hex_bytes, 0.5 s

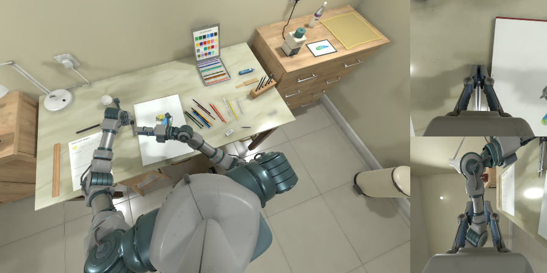R -308 657 280, -100 2 7, 2 100 -1, 22. L -463 840 441, -13 91 38, 95 0 31, 5. Base. Camera 860, 0 93 36, 100 0 0

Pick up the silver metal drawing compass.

800800800800800800C4080175F80B800800800FFF800800800
